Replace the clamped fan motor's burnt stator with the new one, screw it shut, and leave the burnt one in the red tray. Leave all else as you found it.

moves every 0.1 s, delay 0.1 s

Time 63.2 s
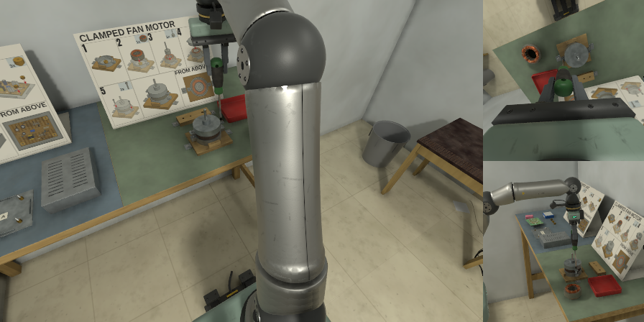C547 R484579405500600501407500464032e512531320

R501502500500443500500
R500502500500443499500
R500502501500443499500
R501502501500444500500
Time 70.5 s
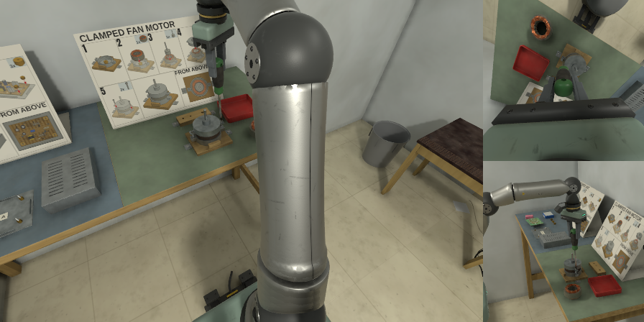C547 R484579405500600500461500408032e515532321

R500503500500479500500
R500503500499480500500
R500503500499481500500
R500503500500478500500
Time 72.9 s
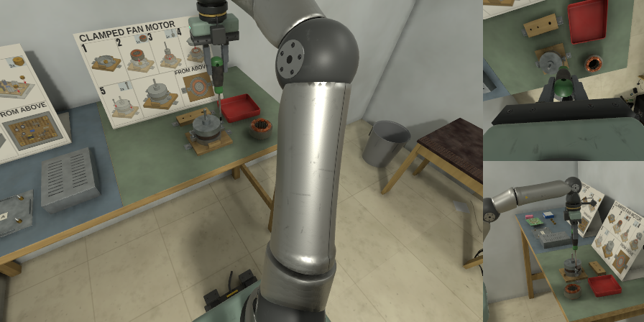C547 R484578405500600500594500533032e524535325

R500492500500520500500
R500492500500534500500
R501492500500545500500
R499493497500550500500
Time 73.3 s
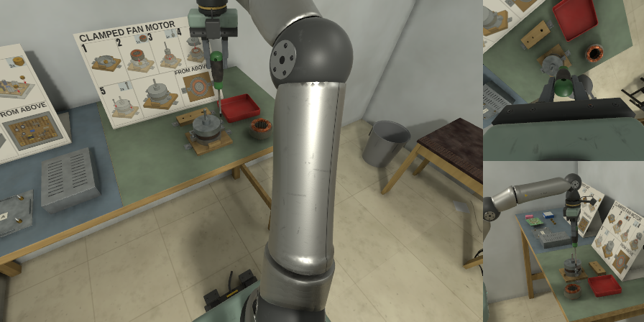C547 R484575405500600500600500493032e522534325

R498495494499551500500
R497497491500551500500
R496499490500551500500
R496499489500551500500
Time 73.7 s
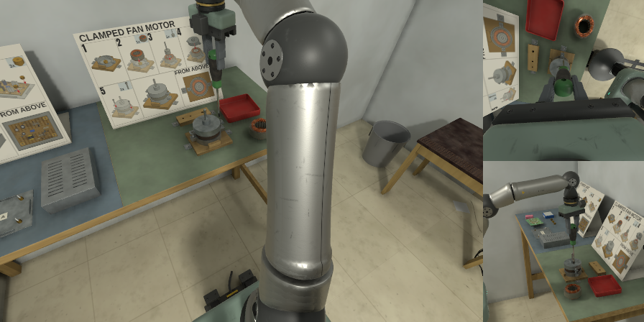C547 R483573402500600500566500425032e519532322

R496499489499551500500
R495498489499551500500
R496499490500552500500
R496499490500552500500
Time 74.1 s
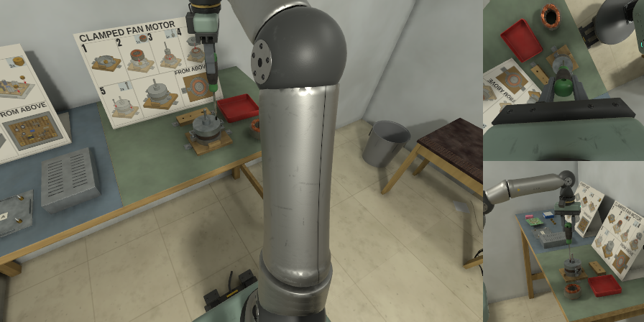C547 R481573398500600500493500400032e516529316

R496498489499551500500
R495498489499551500500
R495499489500552500500
R495499492500551499500
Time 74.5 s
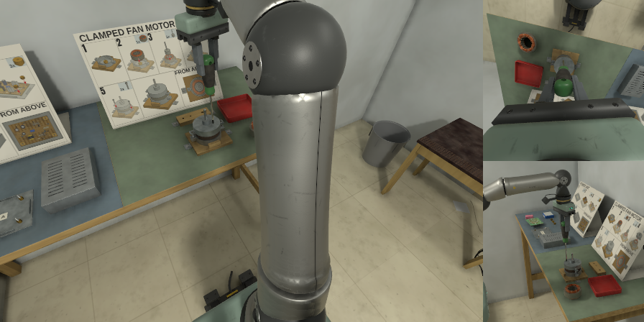C547 R479572393500600500424500435032e513527311

R494499494499551500500
R492500497500552500500
R491500499500551500500
R490500501500551500500
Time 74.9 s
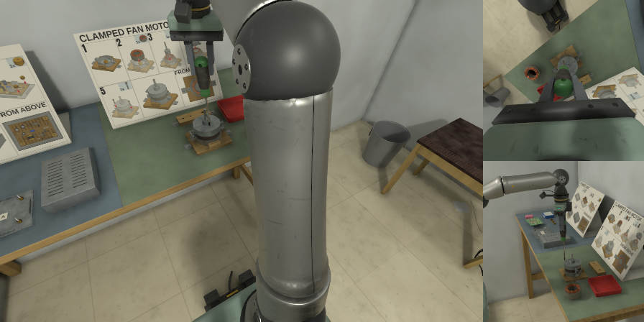C547 R476572390500600500400500509032e511526308

R490500502500552500500
R489500502500552500500
R489500503500551500500
R489500503500551500500e495503505
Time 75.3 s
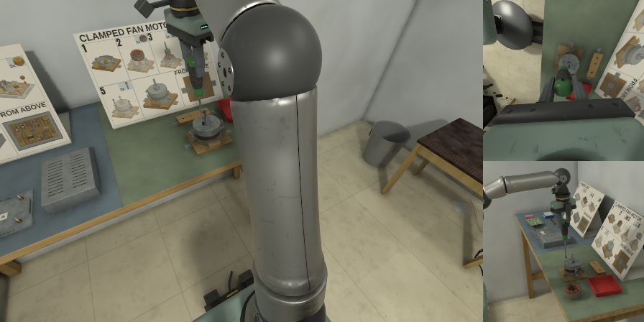C547 R471572391500600500437500577032e507527309

R490500502500552500500
R491500502500552500500
R489500502500551500500
R489501503500551500500
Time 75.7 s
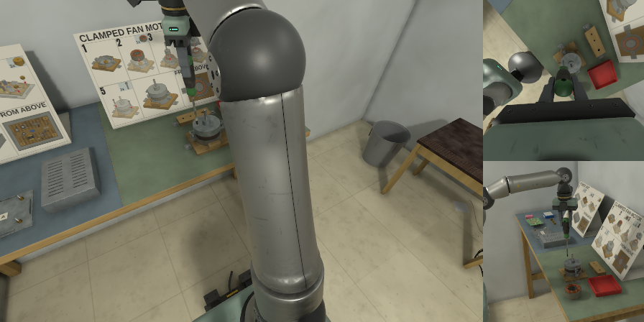C547 R467572392500600500511500599032e504529311

R490500502500550500500
R492500501500541500500
R494500501500530500500
R497500501500517500500
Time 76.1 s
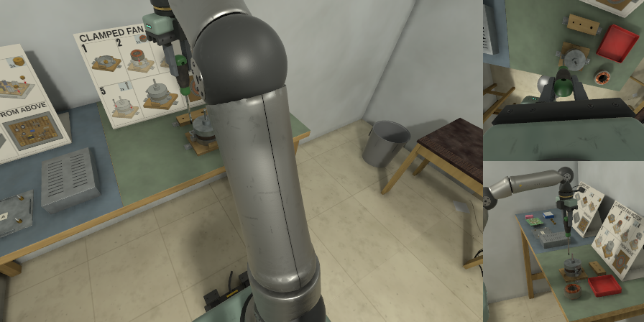C547 R463572393500600500571500571032e500530312

hold
hold
hold
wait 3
R500508500
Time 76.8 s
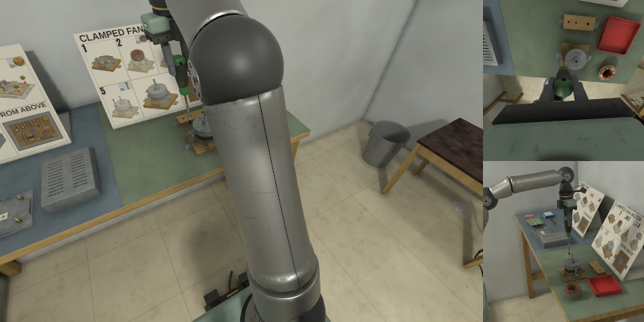C547 R462572393500600500577500563032e499530313

R500515500
R500515500
R501512500
R501510500
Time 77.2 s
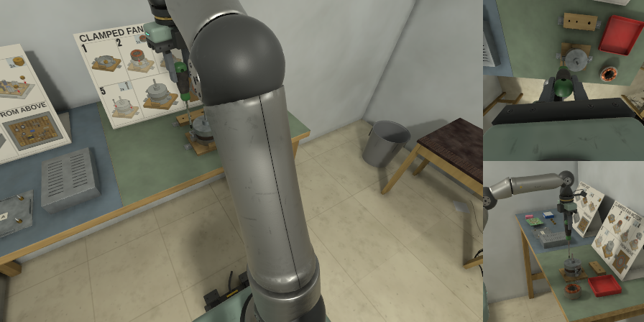C547 R462577393500600500577500564032e499530312

R500508500500497500500
R500505499500477500500
R499503500500455500500
R499503500500444500500
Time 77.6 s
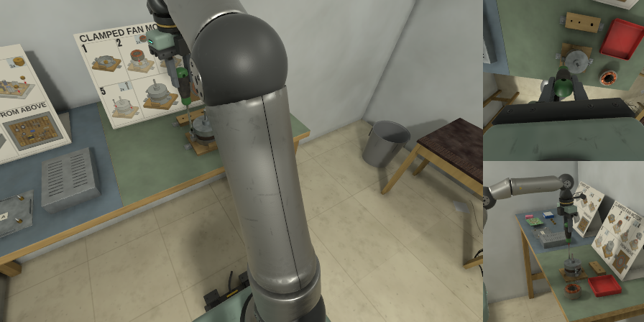C547 R462580393500600500568500574032e500529311

R499503500500442500500
R500503500500442500500
R499503500500443500500
R499504500500443500500
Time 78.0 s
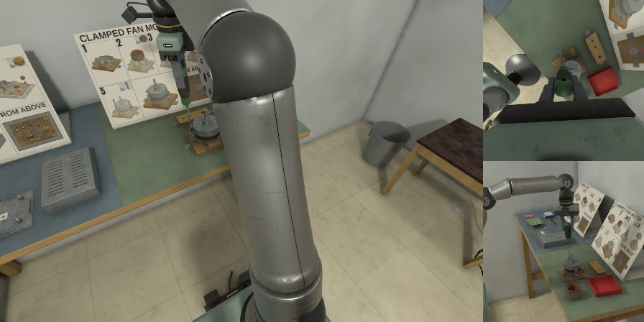C547 R462580393500600501489499599032e502529312

R500504500500443499500
R500504500499443500500e508501505
R500504500499443500500e509502506
R500504500499444499500
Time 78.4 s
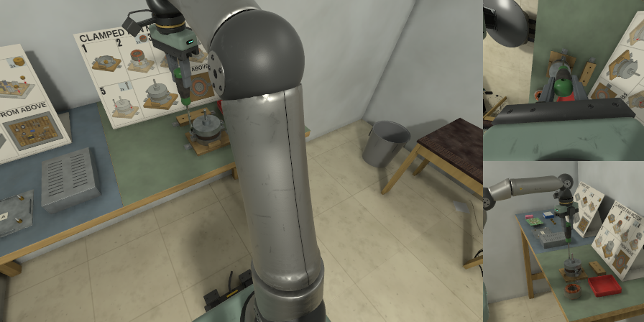C547 R462580393500600501417499556032e505529313

R500504499500444499500
R501504500499443500500
R501504500499443499500
R500504500499443499500
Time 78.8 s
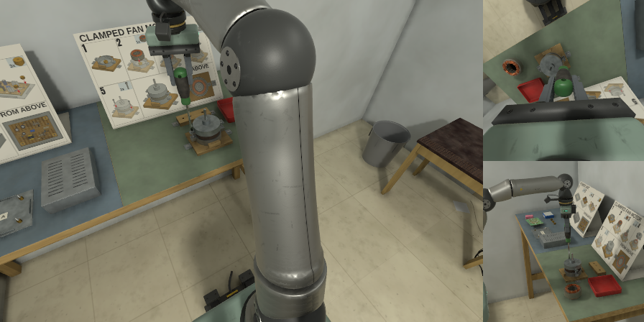C547 R462580393499600501404500473032e508529315

R501504500500443499500
R501504500499443499500
R501504500499443499500
R501504500499444499500
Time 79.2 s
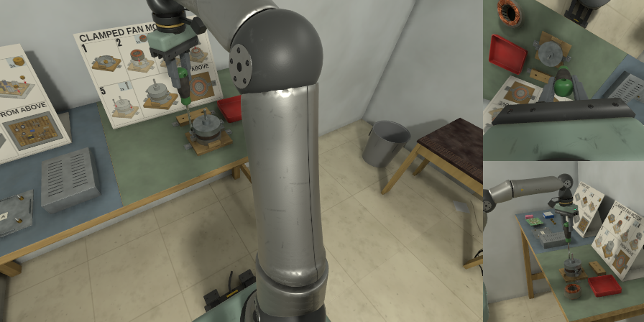C547 R462580393500600501458501409032e510530316

R501504500500444499500
R501504501500443499500e510503507
R501504501499443499500
R501504501499443500500
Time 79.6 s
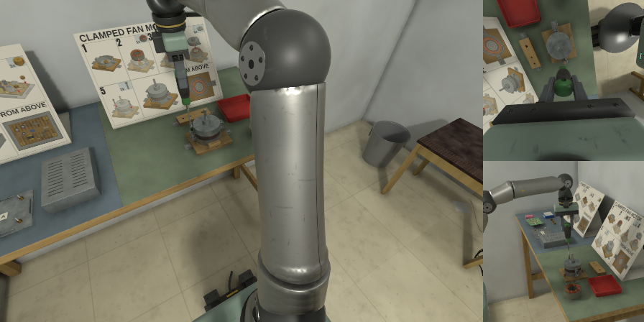C547 R462580393500600501542501409032e513531318

R501504501500443500500
R500504501500443499500
R500504501500447499500
R501504501500468500500
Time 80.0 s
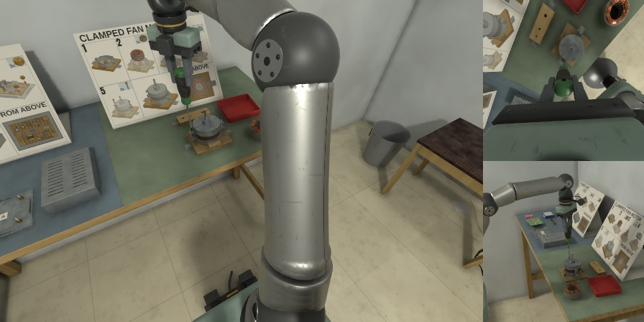C547 R462580393500600500596500473032e516532321

R501504501499489500500
hold
hold
R500500500
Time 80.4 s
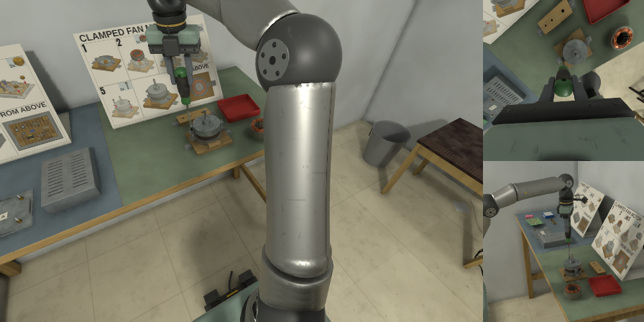C547 R462580393500600500600500502032e517533322

R500496500500504500500
R500495500500524500500
R500497500500545500500
R499500500500554500500
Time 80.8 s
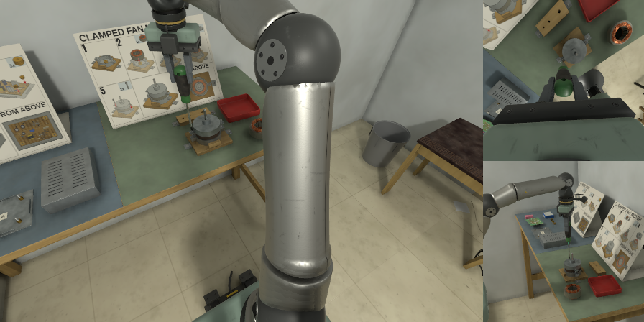C547 R462578393500600500599500485032e516532321

R500500499500556500500
R500499499500557500500
R500500500500557500500
R500500500500556500500
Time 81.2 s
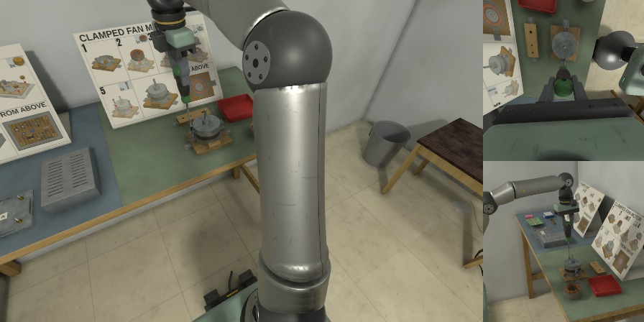C547 R462578393500600500554500416032e513531319

R500500499500556500500
R500499499500556500500
R499500500499556500500
R500500501500557500500
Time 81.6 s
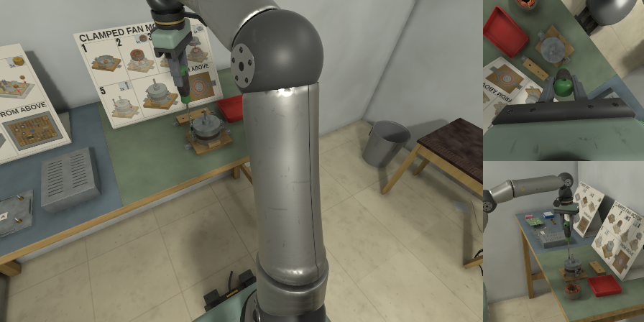C547 R462578393500600500470500404032e510530316

R499500500500557500500e498499498
R500499499500556501500
R501500501500556500500
R499500500500556500500
